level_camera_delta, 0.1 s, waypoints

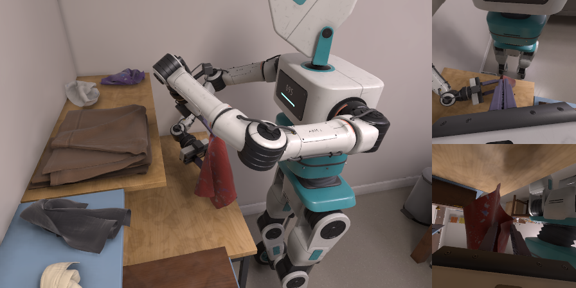R 32 659 781, 65 27 -71, 74 0 67, 35. L 7 445 743, 46 84 29, 53 0 -85, 2. Base. Camera 1575, 1 55 83, 100 -3 0

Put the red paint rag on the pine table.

R500500500500500500500 L500500500500500500498 B500500500
